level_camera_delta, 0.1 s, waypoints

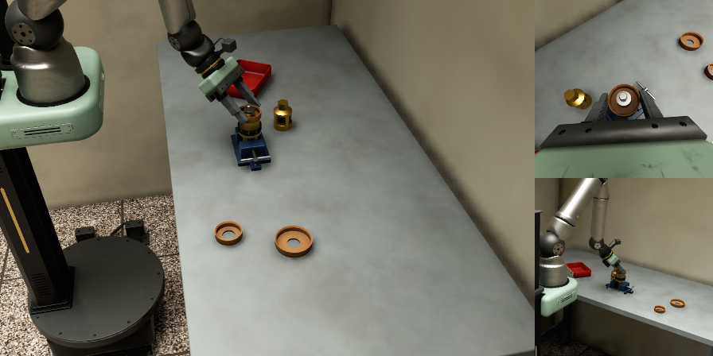R -47 718 1099, 63 72 -29, -42 0 -91, 55. Camera 833, 0 64 77, 100 0 0

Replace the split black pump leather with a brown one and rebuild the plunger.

R500484500500500501499
